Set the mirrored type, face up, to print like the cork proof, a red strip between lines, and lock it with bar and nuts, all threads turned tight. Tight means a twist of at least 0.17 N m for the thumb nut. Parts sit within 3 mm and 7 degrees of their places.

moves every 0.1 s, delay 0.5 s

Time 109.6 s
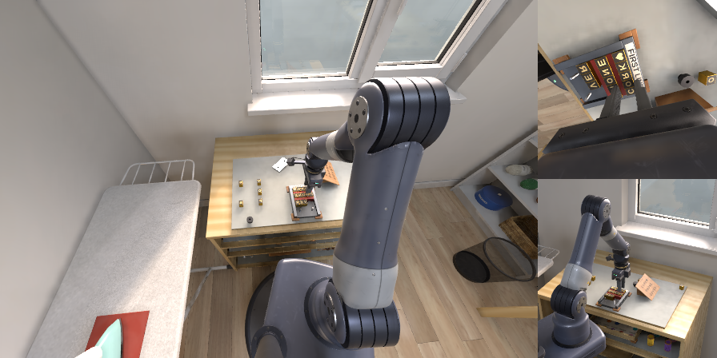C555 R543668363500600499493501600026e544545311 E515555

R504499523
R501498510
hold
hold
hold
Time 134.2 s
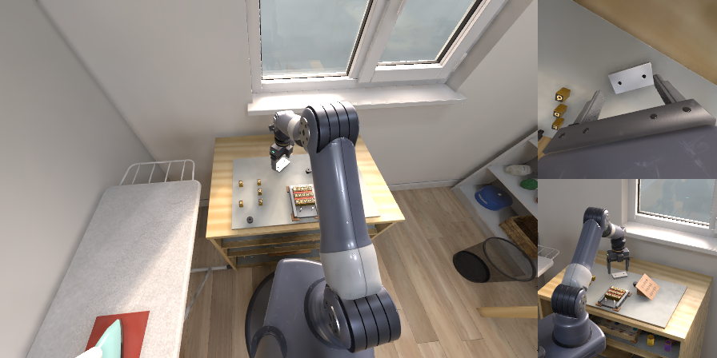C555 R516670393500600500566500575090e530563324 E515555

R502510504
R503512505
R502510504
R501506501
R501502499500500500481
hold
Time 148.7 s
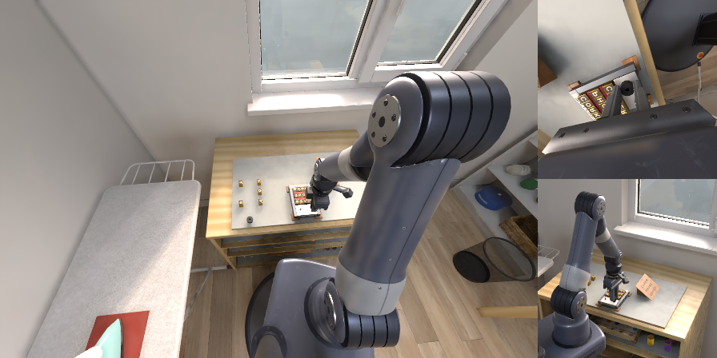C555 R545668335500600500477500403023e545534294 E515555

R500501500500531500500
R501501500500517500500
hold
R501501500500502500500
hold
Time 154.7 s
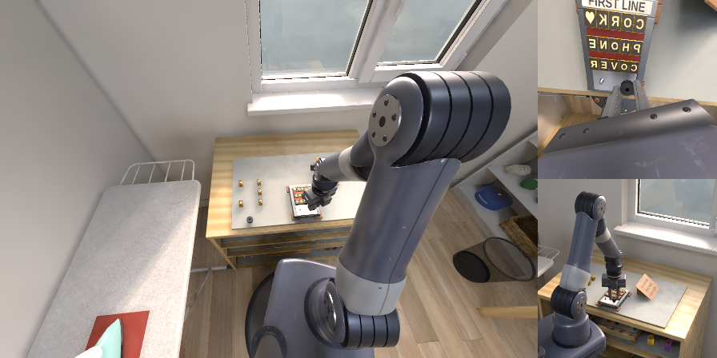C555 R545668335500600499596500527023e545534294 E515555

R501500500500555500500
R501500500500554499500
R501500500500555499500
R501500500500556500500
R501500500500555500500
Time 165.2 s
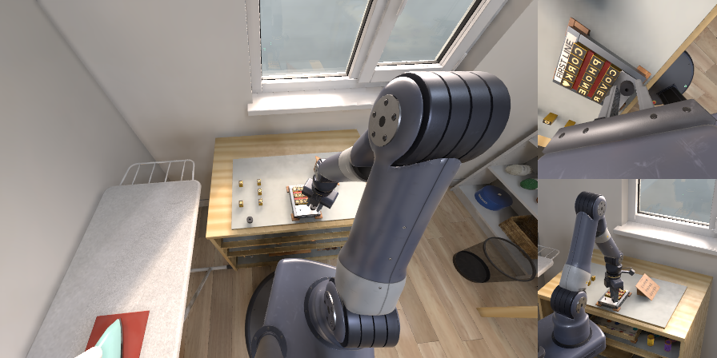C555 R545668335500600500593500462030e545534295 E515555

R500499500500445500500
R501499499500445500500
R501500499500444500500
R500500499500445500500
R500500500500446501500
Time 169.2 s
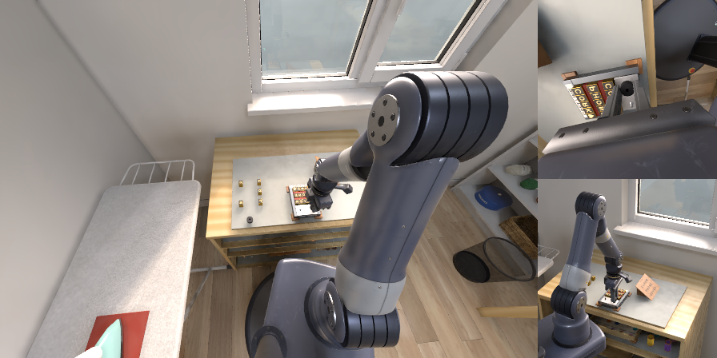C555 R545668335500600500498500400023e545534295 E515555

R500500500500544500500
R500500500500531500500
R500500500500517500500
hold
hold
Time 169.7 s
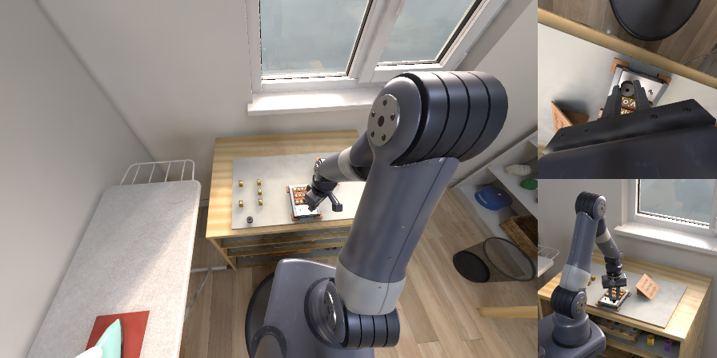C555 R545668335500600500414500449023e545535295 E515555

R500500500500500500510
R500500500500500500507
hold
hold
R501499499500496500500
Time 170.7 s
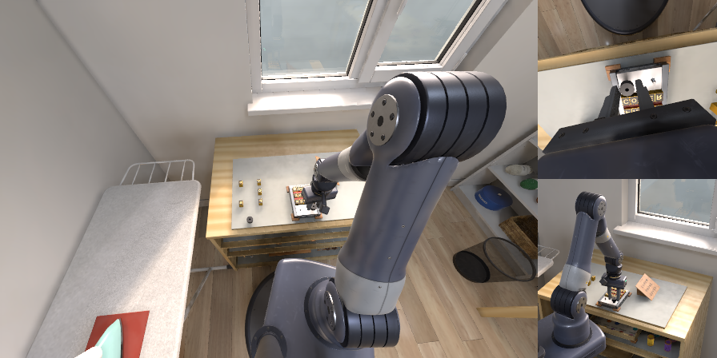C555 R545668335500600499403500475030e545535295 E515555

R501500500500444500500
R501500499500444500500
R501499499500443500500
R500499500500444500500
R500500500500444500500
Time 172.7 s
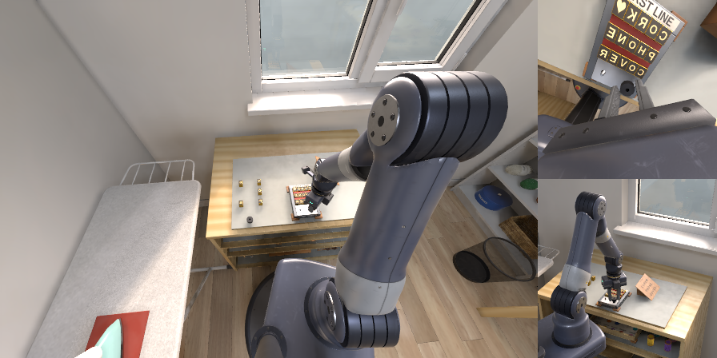C555 R545668335500600500556500583026e545535295 E515555

R500500500500533500500
R500500500500544500500
R500500500500550500500
R500500500500551500500
R501500500500551500500
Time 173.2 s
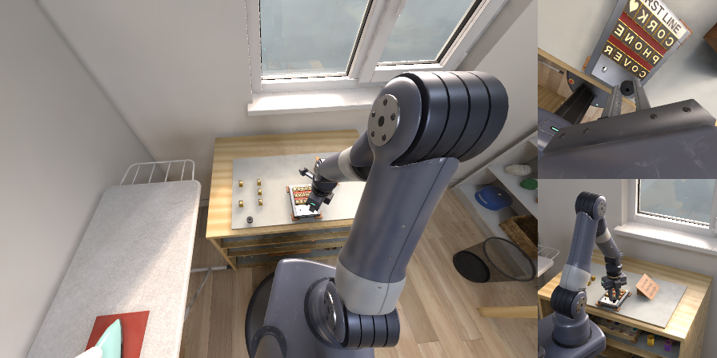C555 R545668335500600500561500579023e545535295 E515555

R501500500500551500500
R501500500500552499500
R501500500500552499500
R500500500500552500500
R500500500500551500500
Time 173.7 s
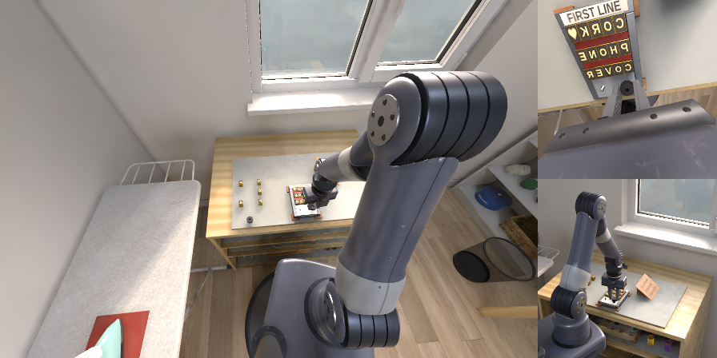C555 R545668335500600500600500501023e546535295 E515555

R501500500500551500500
R501500500500552500500
R501500500500551500500
R501500500500551500500
R501500500500550499500
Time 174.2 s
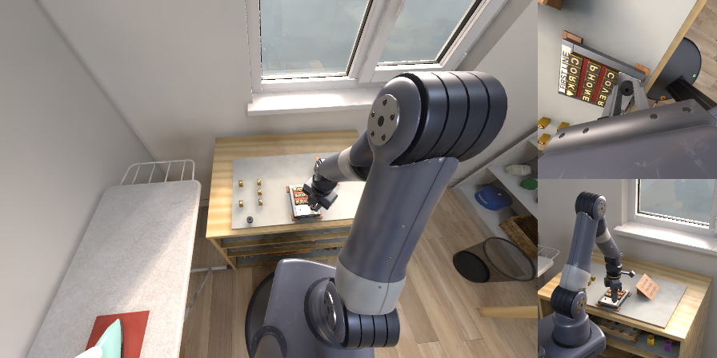C555 R545668335500600500558500418023e545535295 E515555

R501500499500542499500
R500500499500531500500
R500500500500517500500
R501500500500506500500
hold
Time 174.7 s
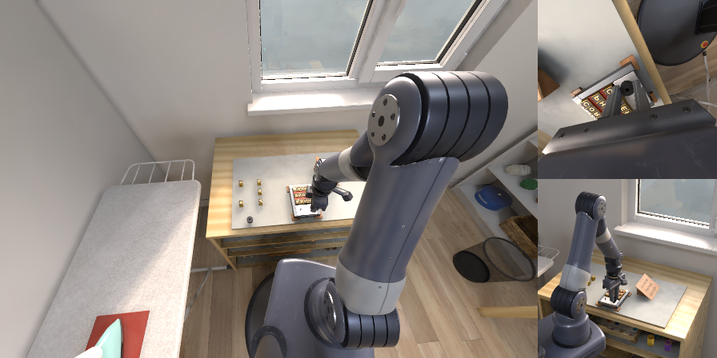C555 R545668335500600500467500405023e545535295 E515555

hold
R500500500500510500500
R500500500500519500500
R501500499500519500500
R501500499500515500500
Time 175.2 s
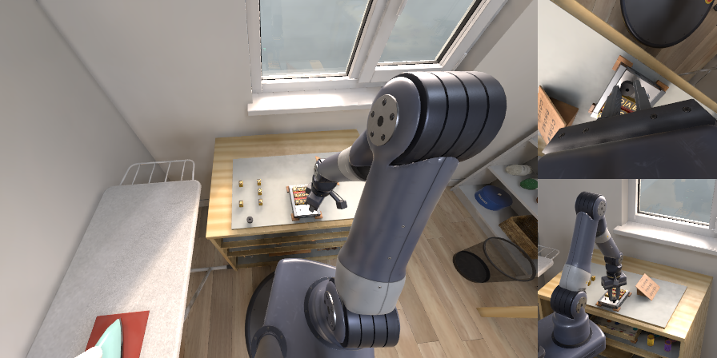C555 R545668335500600500442500419024e545535295 E515555

R501500499500509500500
hold
hold
R500500500500515500500
R500500500500529500500
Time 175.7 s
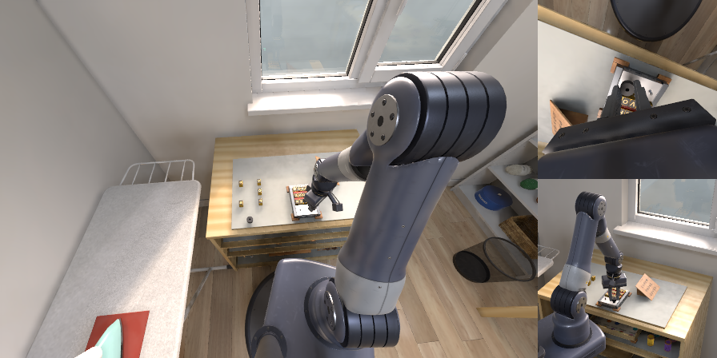C555 R545668335500600500423500436023e545535295 E515555

R501500499500529500500
R501500499500524500500
R501500499500514500500
hold
hold
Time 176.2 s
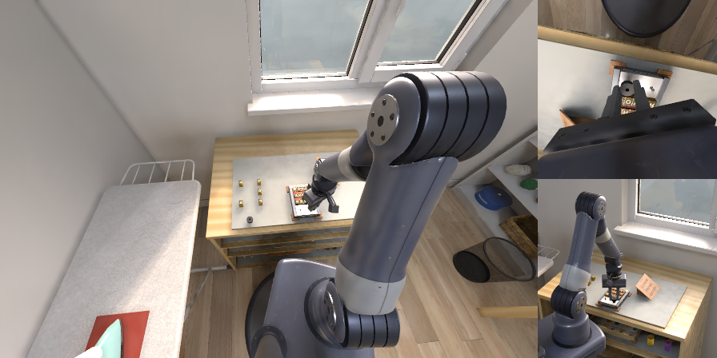C555 R545668335500600500410500456023e545535295 E515555

R500499500500501500510
R500499500500501500508
hold
R501500499
hold
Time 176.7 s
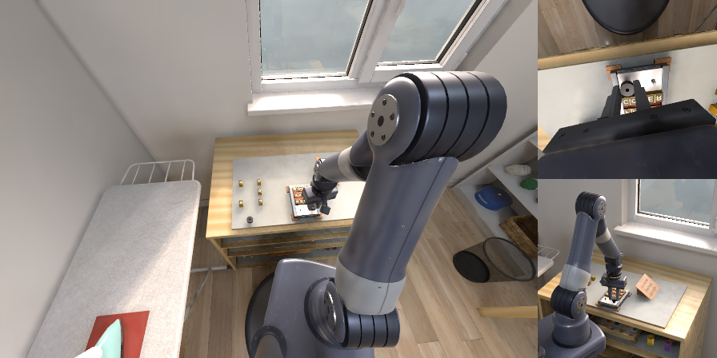C555 R545668335500600499403500476023e546535295 E515555

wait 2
R500494499
R498488499501498500500
R489487498501489500500
R477490496500478500500
R462496495500463500500
R450502493500451500504
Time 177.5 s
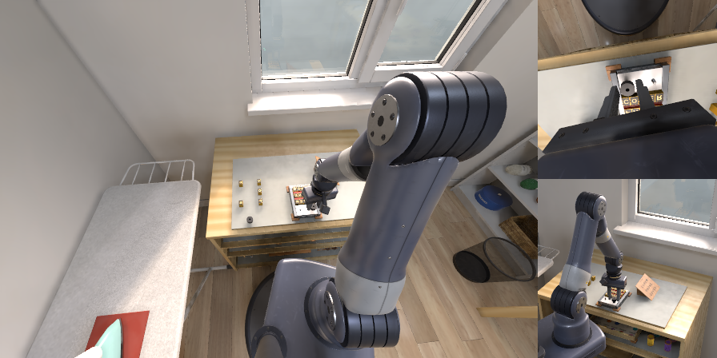C555 R545668334500600499403500477031e545534294 E515555

R443506492500445500500
R441506492500442500500
R441506492499442501500
R442506492499443501500
R446506492500447501500
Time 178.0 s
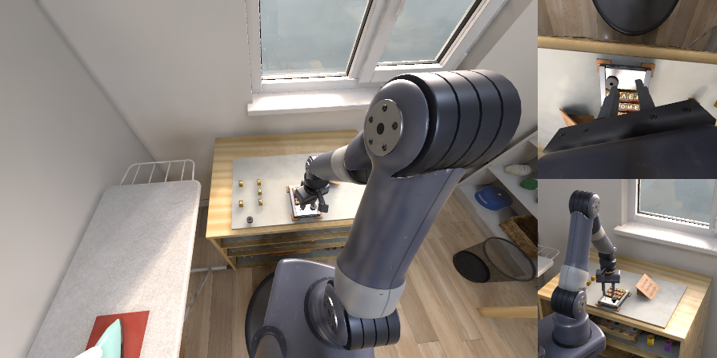C555 R532664333500600500421500438032e538532290 E515555

R452506493500452501500
R465507495500465501500
R479506497500479501500
R491503499500491501500
hold
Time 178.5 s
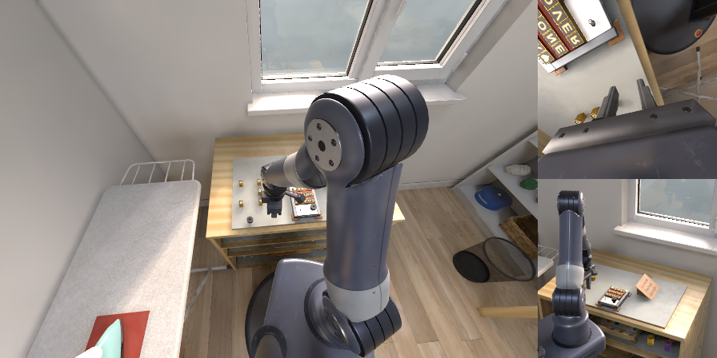C555 R501667329501600500516500401035e521536291 E515555

hold
hold
hold
R500500499500495500500
R500500498500490500500
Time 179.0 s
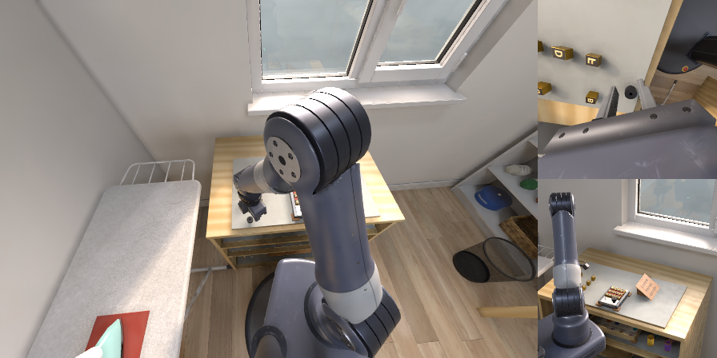C555 R487670327501600500558500419035e515539292 E515555

R499500498500486500500
R498500498500482500500
R497501496500470500500
R495501495500458500500
R495502495500454500500
R495503495500456500500
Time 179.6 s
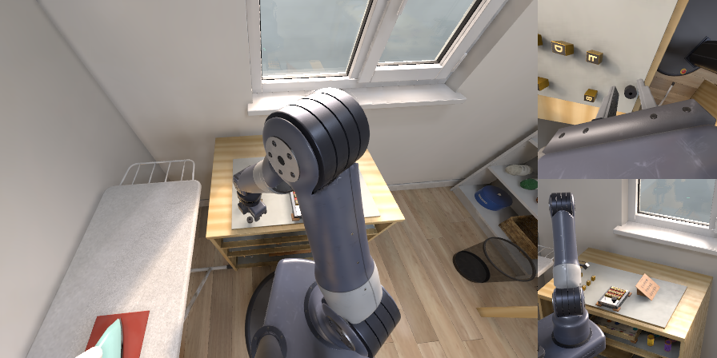C555 R487670327500600500566500425035e514539292 E515555

R497505496500467500500
R498507497500478500500
R500506498499489500500
R500504499499497501482
hold
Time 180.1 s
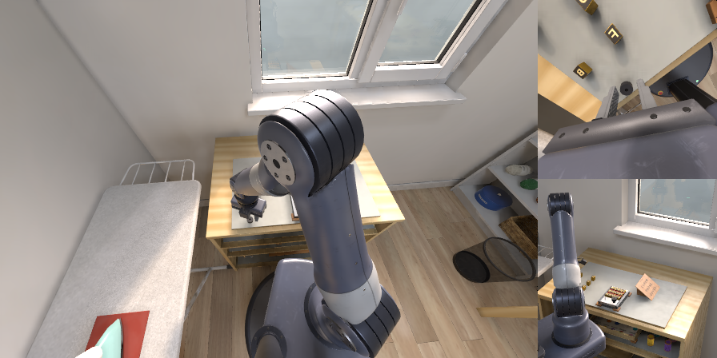C555 R484671325501600500598499481035e512540291 E515555

R501500500
hold
hold
hold
R501499499501500500492
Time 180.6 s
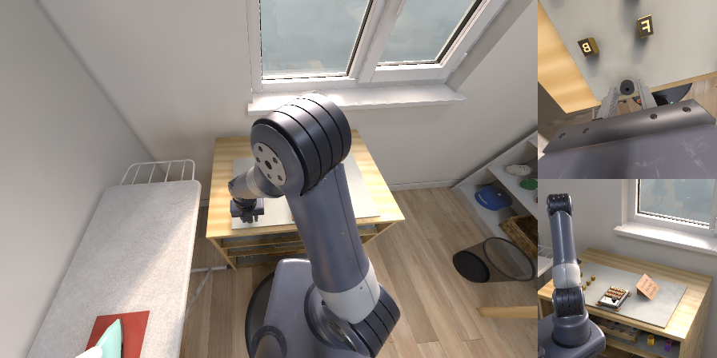C555 R483674324500600500600500510030e511541293 E515555

R501495499
R501489500500498500500
R506483501499490500504
R513479502500479500500
R523484503500464500500
R530492505500451500500
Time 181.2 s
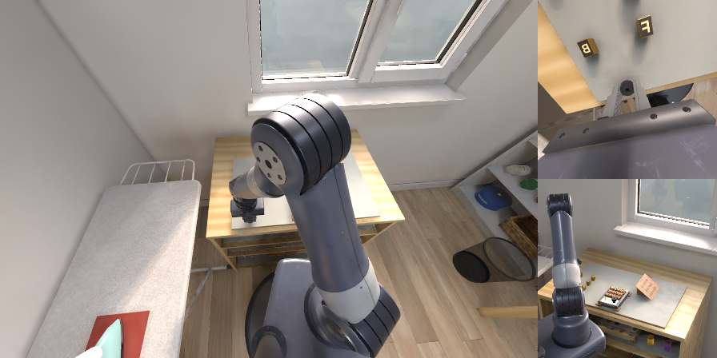C555 R483674324500600500600500509023e511541292 E515555

R533497506500444500500
R533498506500443500500
R533497506501443500500
R533497506501443500500
R534498506500442499500
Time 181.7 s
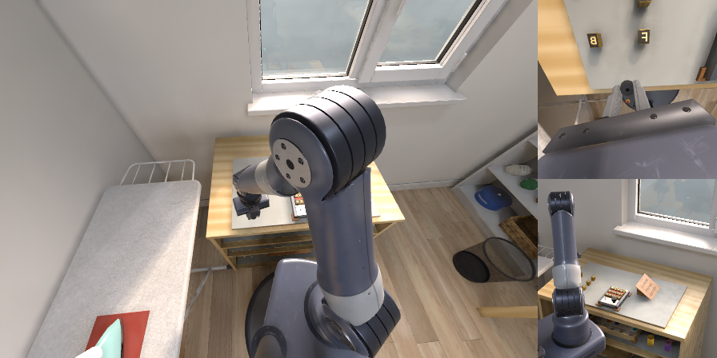C555 R490666325500600500587500549023e519536289 E515555

R533498506500442499500
R534498506501442500500
R534498506501442500500
R532497506500444500500
R530497505500447500500
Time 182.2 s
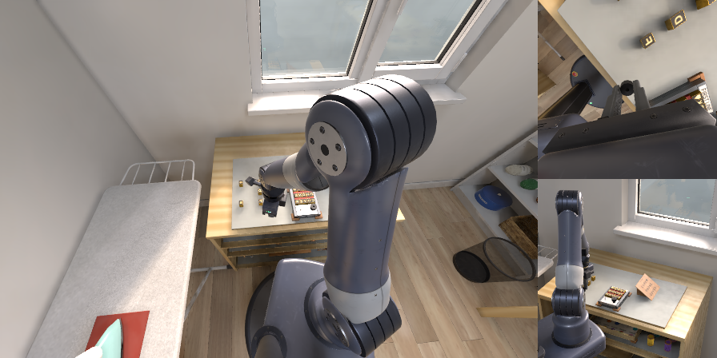C555 R508665329499600500500500600023e528534289 E515555

R524498504500457500500
R517499502500470500500
R512499502501480500500
R508499501501487500500
R504500500500493499500
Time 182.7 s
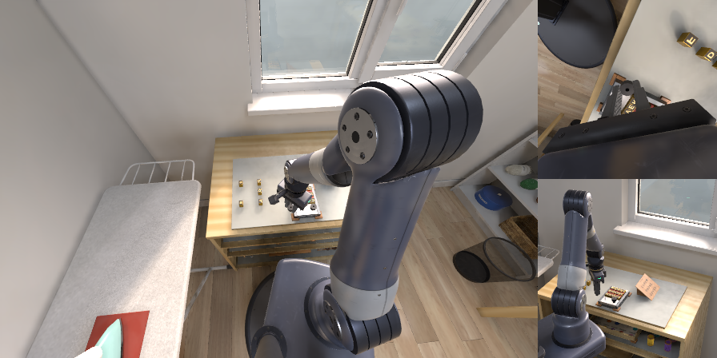C555 R526664332500600499412500548023e537532290 E515555

hold
hold
hold
R500502499
R501504500
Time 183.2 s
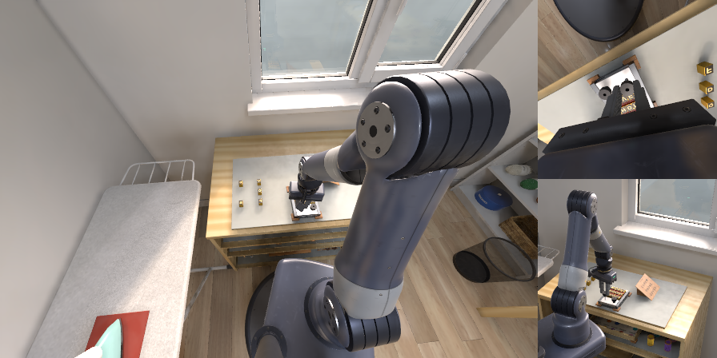C555 R533663334500600500400500505023e540532290 E515555

R501505500
R501505499
R500505499
R500504499
R500503500
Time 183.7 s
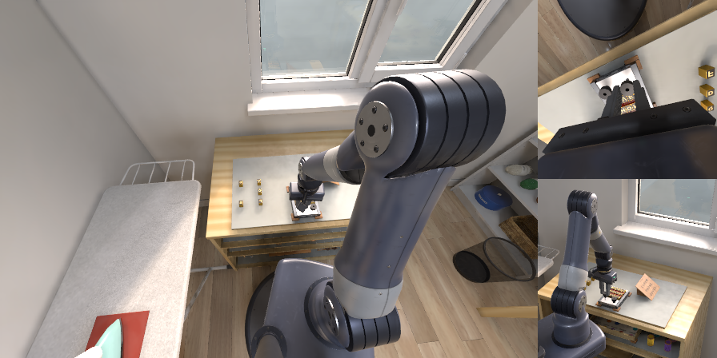C555 R533665334501600500400501504023e540533291 E515555

R501502499
hold
hold
R501501499500518501500
R501501499500537500500
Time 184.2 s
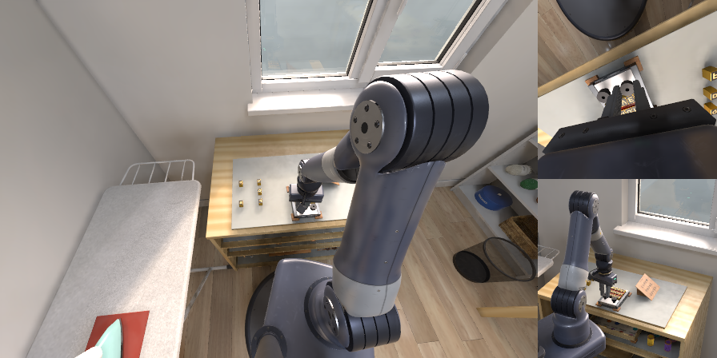C555 R533667334501600500400501504023e539534293 E515555

R501501499500548500500
R501501499500553500500
R501501499500554500500
R501501499500555500500
R501501499500556500500
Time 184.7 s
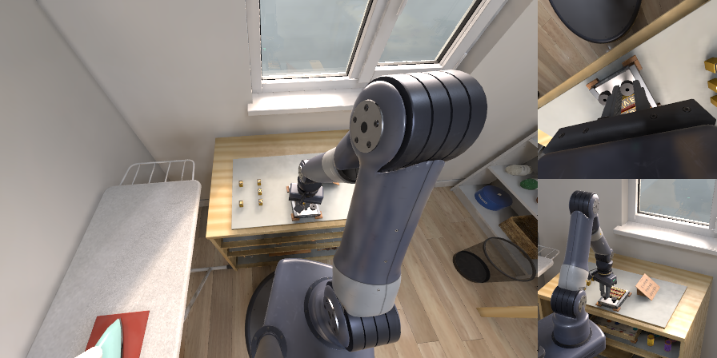C555 R533667334500600500405500530023e539534293 E515555

R501501499500555500500
R501501499499555500500
R501501499499556500500
R501501499500556500500
R501501499500555500500
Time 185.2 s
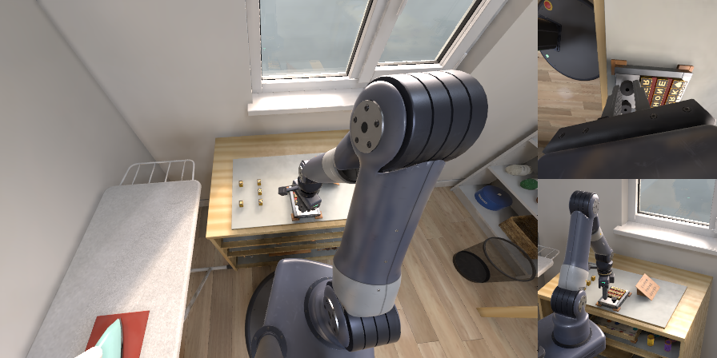C555 R533667334500600500474500597023e539534293 E515555

R501501499500555500500
R501501499500555500500
R501501499500555500500
R501501499500555500500
R501501499499555500500
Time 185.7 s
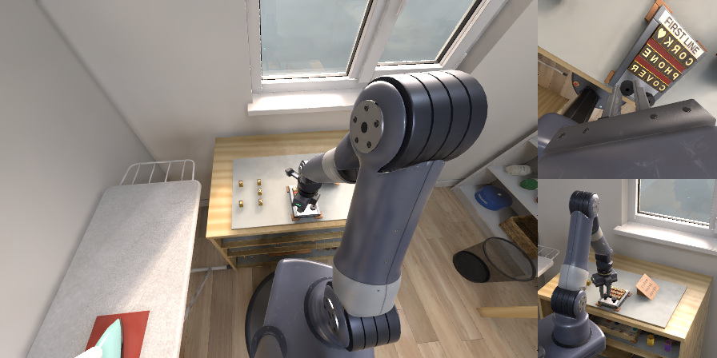C555 R533667333500600500569500572023e539534293 E515555

R501501499499555500500
R501501499500556500500
R501501499500556500500
R501501500500556500500
R501501500500556500500
